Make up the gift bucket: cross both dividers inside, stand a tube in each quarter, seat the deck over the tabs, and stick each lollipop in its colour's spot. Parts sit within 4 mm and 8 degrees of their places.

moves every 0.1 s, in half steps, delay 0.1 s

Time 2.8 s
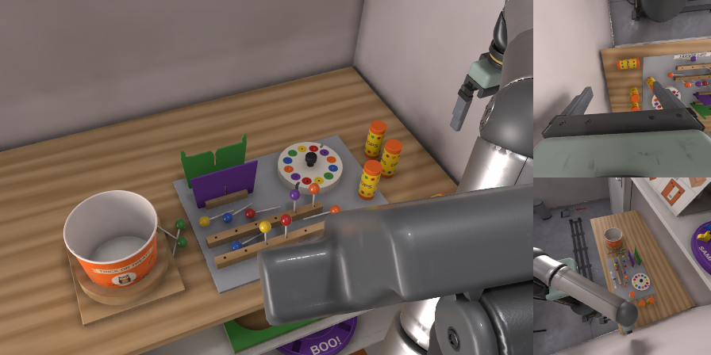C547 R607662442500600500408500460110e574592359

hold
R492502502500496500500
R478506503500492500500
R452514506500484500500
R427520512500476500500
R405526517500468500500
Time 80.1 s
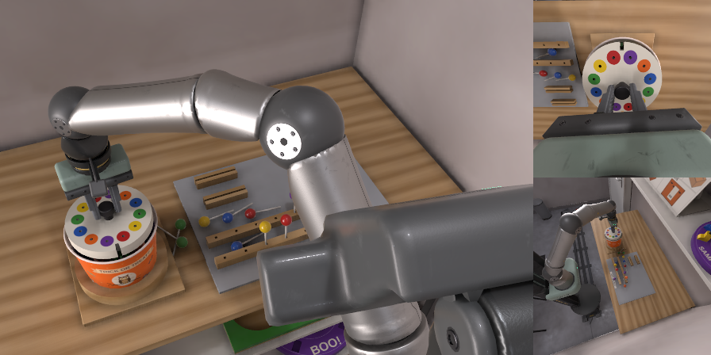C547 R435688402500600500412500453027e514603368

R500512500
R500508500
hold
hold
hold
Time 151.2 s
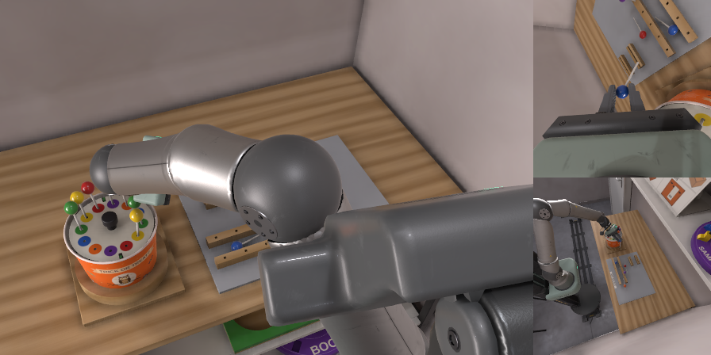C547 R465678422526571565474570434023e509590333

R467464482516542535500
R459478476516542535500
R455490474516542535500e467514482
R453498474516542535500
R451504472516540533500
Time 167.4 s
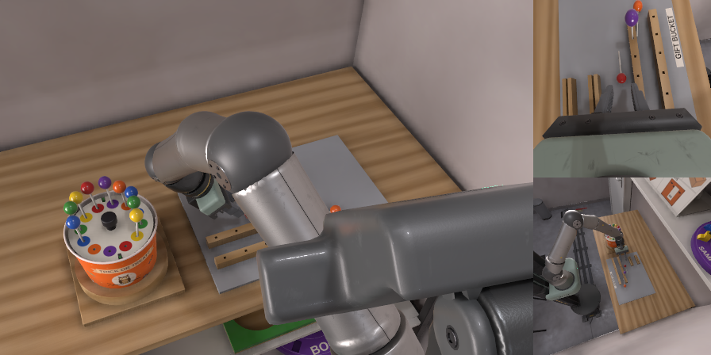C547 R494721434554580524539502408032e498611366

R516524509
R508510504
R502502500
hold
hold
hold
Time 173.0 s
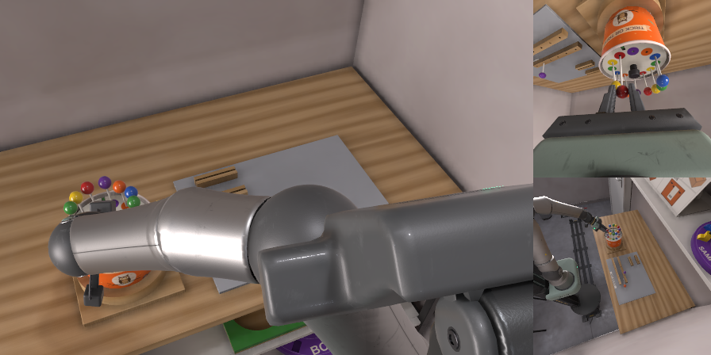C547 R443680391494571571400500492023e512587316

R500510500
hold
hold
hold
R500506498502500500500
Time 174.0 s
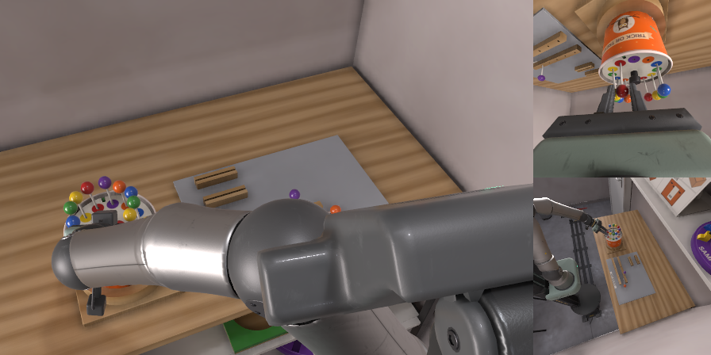C547 R443685391494569572400500492033e508589313

hold
R500498498
R501490490
R503476482498502502500
R511460481492504508500
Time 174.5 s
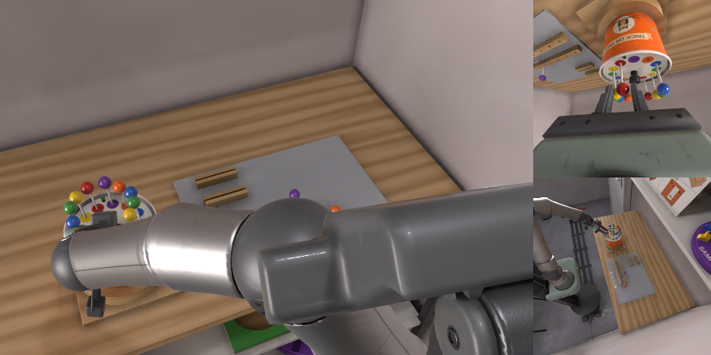C547 R443682389494569572400499493032e511588313

R526450491485506515500
R555462513477510521500
R580482536471514525509
R595496551469514528500
R601502555467514528500
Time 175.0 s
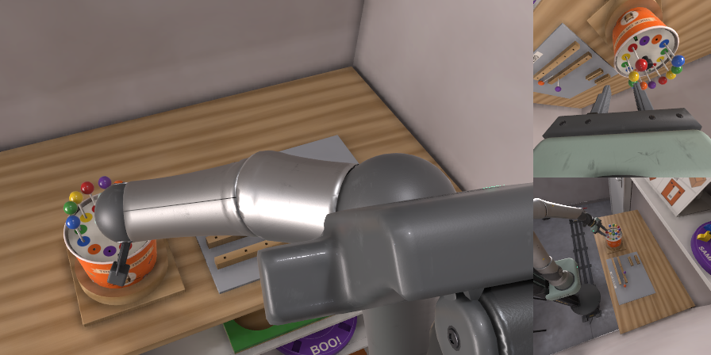C547 R457674393487580558402481503041e529581319

R601504553467516528500
R599504553467516526500
R597510551467516524500
R593520547467516522500
R584534544467514520500
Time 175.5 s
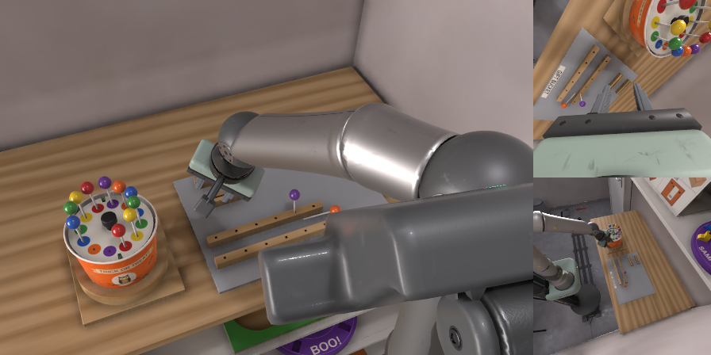C547 R487677409471590532413462530041e547579325

R578544540469514518500
R576552542467516518500e411520553
R580556544465516518500e400534583
R582560546463516518500
R586562546463516516500
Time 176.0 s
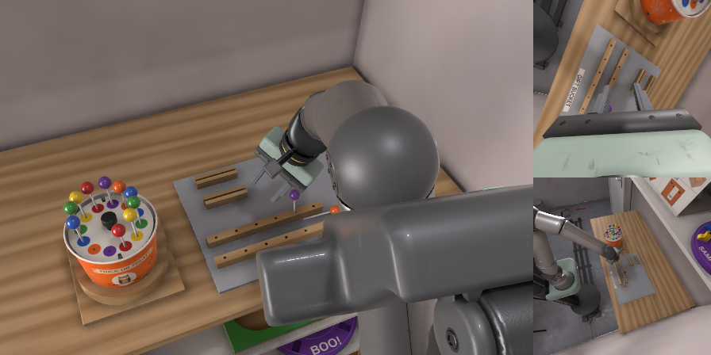C547 R510692421459591507426462555041e525586344

R586560546463516516500
R586560546461518514500
R588560546461518512500
R588560544460516510500e529598631
R586558544460514510500e544606622
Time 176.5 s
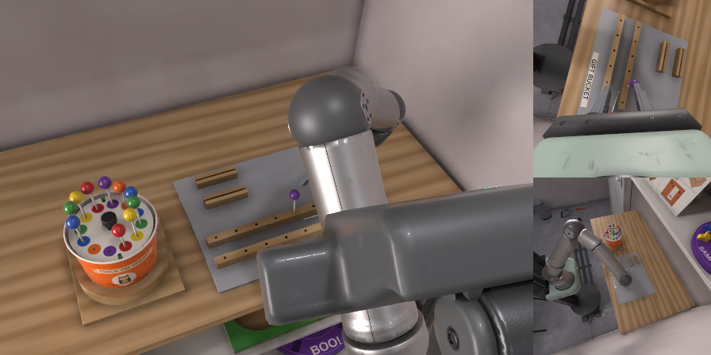C547 R534708434447583481440479577041e525609382

R584558544460514510500e562610609
R570558534464514508500
R543554520472510505500
R514542507484506503500
R498528498
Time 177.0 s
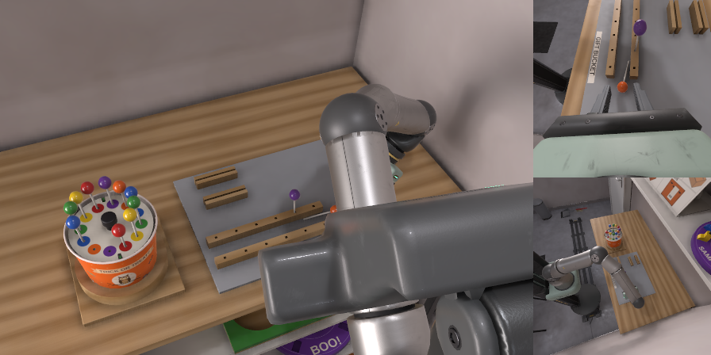C547 R549723442439571464449500586041e538633402

R494512494
R496504498500500500500
hold
R500500500
hold
hold
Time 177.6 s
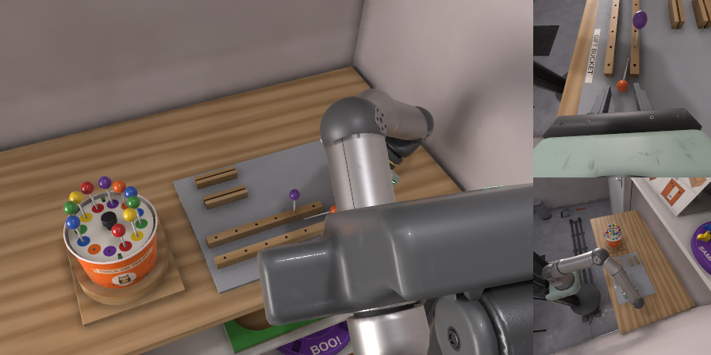C547 R548725441439571464450500586041e537634403

hold
R496504498
R492508496
R488514493
R485518489
R486516491
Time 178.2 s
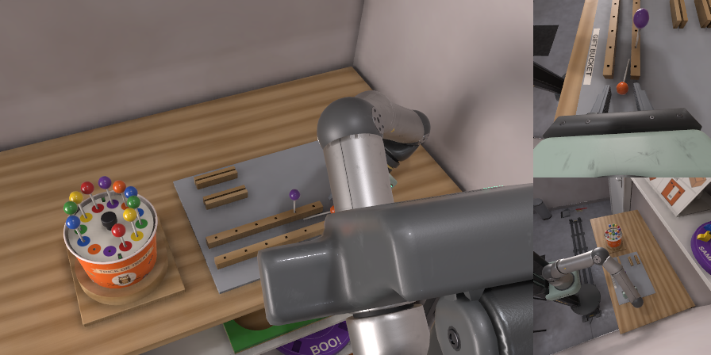C547 R546728440439571464450500586041e536634402

R490510495500500500460
R494504498
hold
R500500500
hold
R500490500
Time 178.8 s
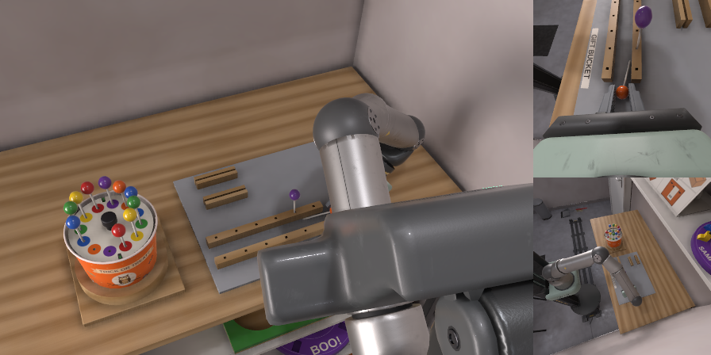C547 R544729439439571464450500586023e535634402

R498478500
R494460496504498500500
R484444491508496500500e478454471
R461434482518490499500e461432450
R439432475530484496500e452414428
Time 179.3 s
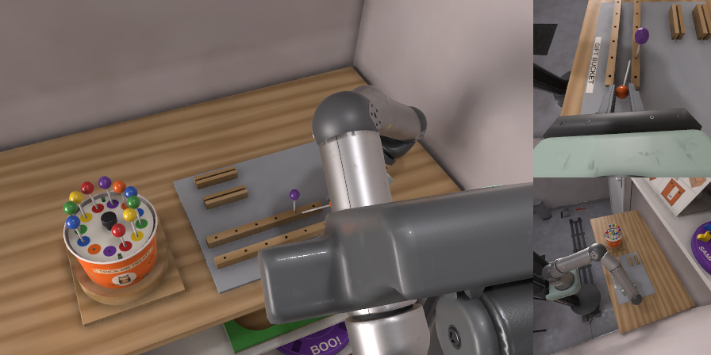C547 R541719437440573467448496585023e530623395

R424430468536480496500e449404406
R418430464540478496500e458404392
R416430464540478494500e470406381
R414428464540476494500e484414377
R414428464540474492500
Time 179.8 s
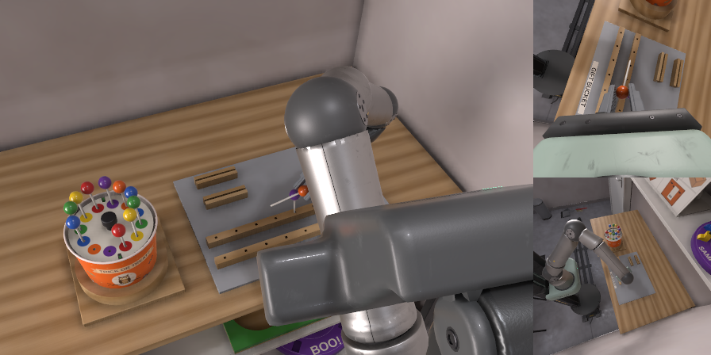C547 R520699428448584484432470567023e521597365

R416428464538476490500
R416428464537476488500
R414428466537474488500
R416428466535474486500
R416428464535474486500
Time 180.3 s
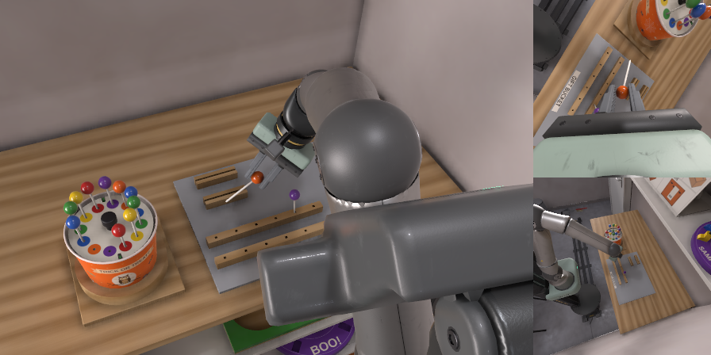C547 R496680418459591505415460534023e532582334

R414428464535474484500
R414432464535474484500
R410450465533474482500
R408468463531474480500
R400484459531474478500
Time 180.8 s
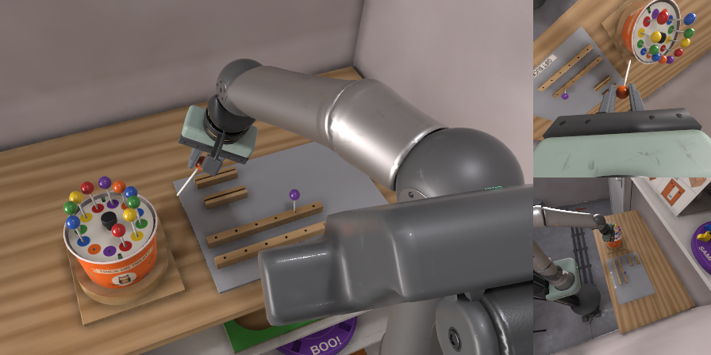C547 R472663408469591527405468499023e542580325

R398494455531476476500
R393500453531476474500
R396500455531474474500e421516474
R400502457531474474500
R404510459529476473500
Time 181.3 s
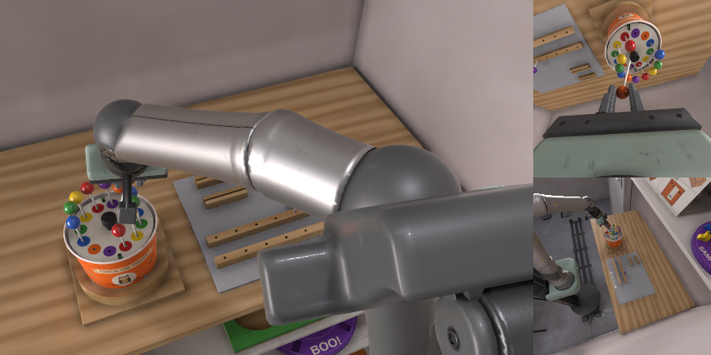C547 R446661397480587545404493473023e528582321

R428536472527478473500
R455560482525480475500
R482570493517486481500
R496568500509490488500
R502546502506496494500
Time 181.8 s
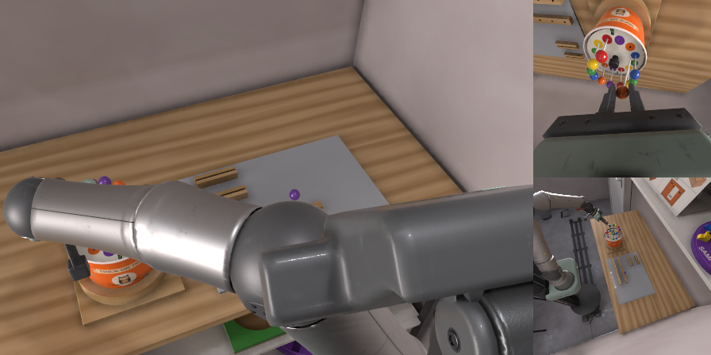C547 R429674390490578562414525456023e505591312

R502522500
hold
R502502500498500500500
R500500500
hold
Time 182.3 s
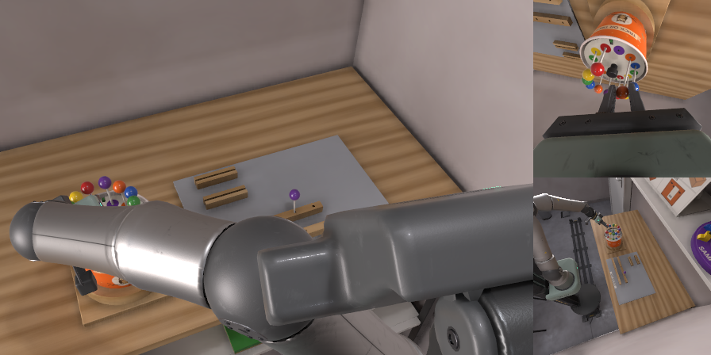C547 R430679389491577563415527455023e504592311

hold
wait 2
R502502500
R504506500
R502508500
R500508500
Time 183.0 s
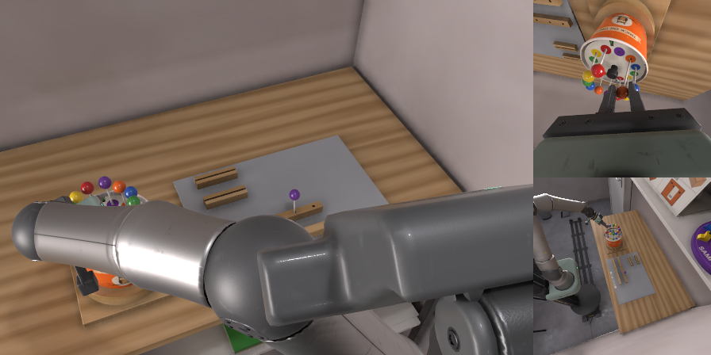C547 R430680390491577563415527455023e503592311

R500508500
R500510500
hold
hold
hold
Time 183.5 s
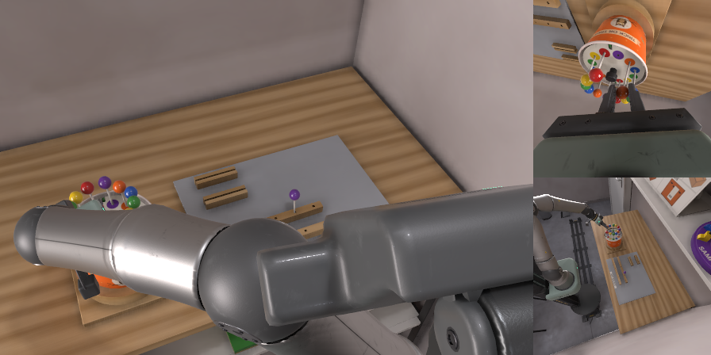C547 R430682390491577563415526455023e502593311

R500506500502500498500
R498512498504500498500
R498516498504500496500
R498514498504500496510
R498508498502500498509
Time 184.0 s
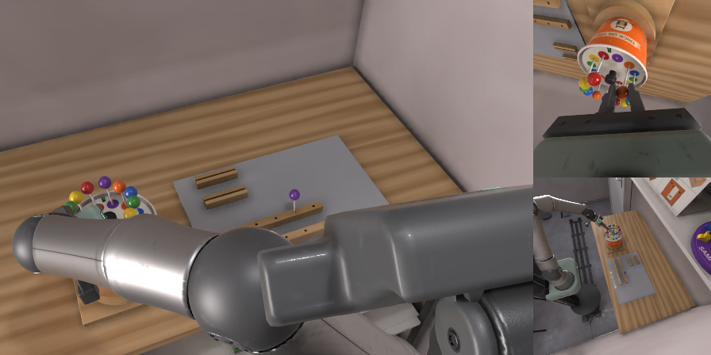C547 R430685389493575565415530456033e499595309

hold
R500500500
R500498498
R502488492
R503476484498502500500
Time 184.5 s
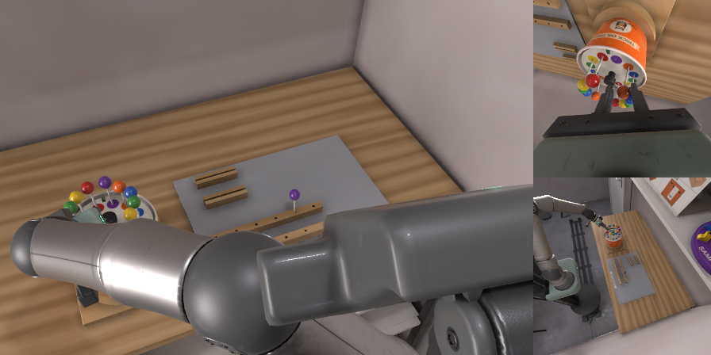C547 R430684388493575565415530456032e500594309

R511460483494506504500
R526450491490510507500
R553458515485516511500
R576478540481520513509
R593494553479522513500
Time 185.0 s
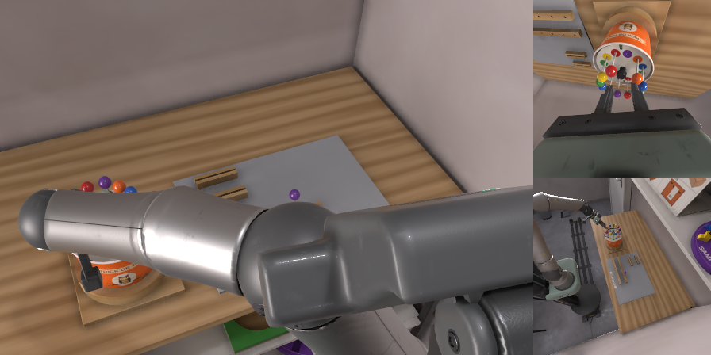C547 R438674389494581559410520462034e510588312

R599500555477524511500
R601504557477524511500
R601510559479524511500
R601520557478526509500
R597532555478526507500
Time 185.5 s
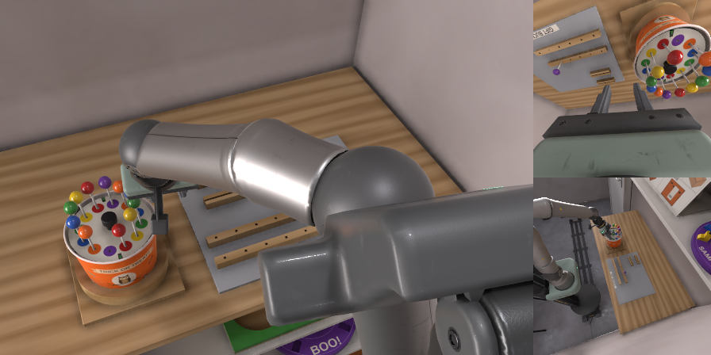C547 R469676406496592539401503484041e527583324

R595540555478526507500e492504530
R597546555478526507500e480510537
R595548555478526505500
R595548553480528503500
R595546551480528501500
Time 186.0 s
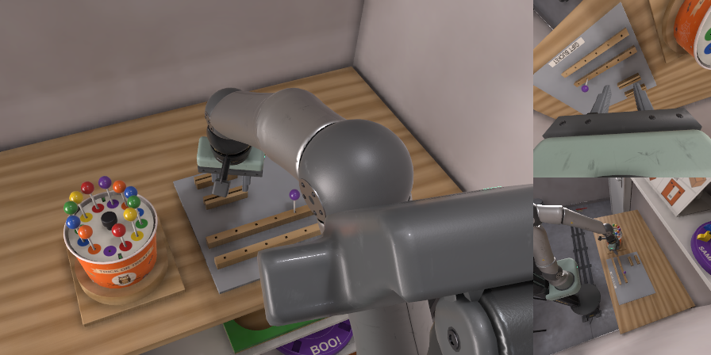C547 R495689422498598520401496510041e522586336

R593546551480526501500
R591546551480526501500
R587546550482526501500
R570550540486522501500
R549550528490514501500
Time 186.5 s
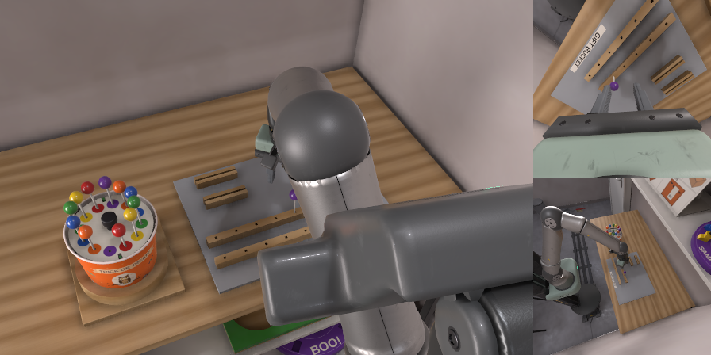C547 R518702435500600503406499534041e517595357

R527540513494508500500
R508526506
R500512500
hold
R500500500
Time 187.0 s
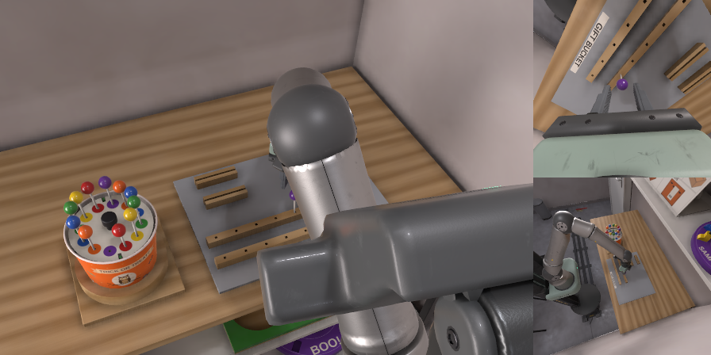C547 R522709437500600500407500537041e516598363

hold
R500500500
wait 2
R500506500
R500512500
R500520500
R500524500
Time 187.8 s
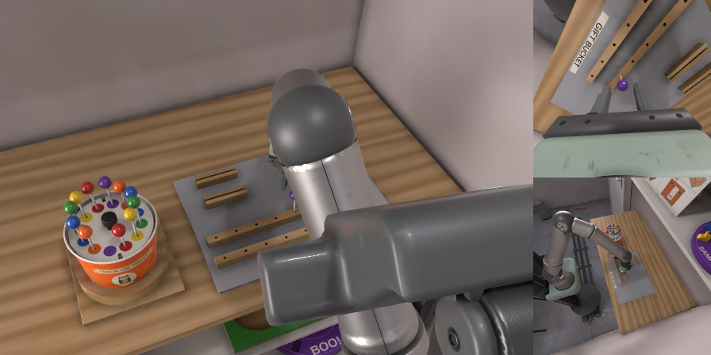C547 R522710437500600500407500537041e516599364

R498522498
R498516500500500500460
hold
hold
hold
